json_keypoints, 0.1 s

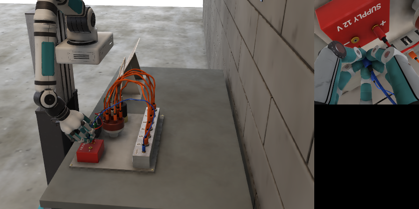R 178 -392 103, 51 29 -81, 80 18 57, 12, tips 0 -16 144, 11 -4 146, 9 10 143, -8 9 143, -11 -3 146. Base. Camera 569 -1590 832, -8 90 -42, 100 10 0
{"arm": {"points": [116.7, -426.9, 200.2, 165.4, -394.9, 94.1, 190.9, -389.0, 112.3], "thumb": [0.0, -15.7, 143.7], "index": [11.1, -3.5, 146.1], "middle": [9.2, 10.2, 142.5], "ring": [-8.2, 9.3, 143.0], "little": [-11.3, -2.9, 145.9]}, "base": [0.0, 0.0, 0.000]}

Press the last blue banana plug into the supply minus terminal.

{"arm": {"points": [116.0, -427.1, 198.2, 169.9, -393.8, 95.8, 185.7, -389.8, 107.4], "thumb": [-1.0, -7.5, 139.3], "index": [-18.9, 6.6, 121.1], "middle": [-8.7, -5.7, 125.7], "ring": [9.7, -5.6, 127.9], "little": [15.7, 7.1, 123.9]}}
